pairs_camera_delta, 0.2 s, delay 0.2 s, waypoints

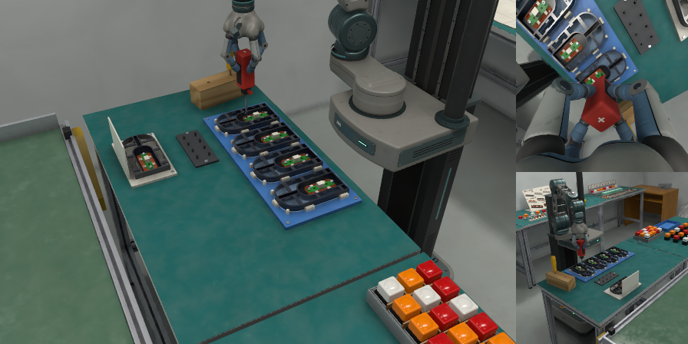R -38 -307 1458, 1 78 62, -54 -52 66, 35, tips 0 -27 156, 26 0 157, 0 27 157, -28 0 157. Base. Camera 1675, -1 -78 -62

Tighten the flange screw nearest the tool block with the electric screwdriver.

position x=+0 y=+3 z=+2 rotation rx=+0.0 ry=+0.4 rz=+0.3 grip=-15 thumb thumb_x=+0 thumb_y=+21 thumb_z=-10 index index_x=-34 index_y=-2 index_z=-20 middle middle_x=+0 middle_y=-33 middle_z=-20 ring ring_x=+34 ring_y=-2 ring_z=-20 | base forward=-1 left=+0 turn_left=+0.0
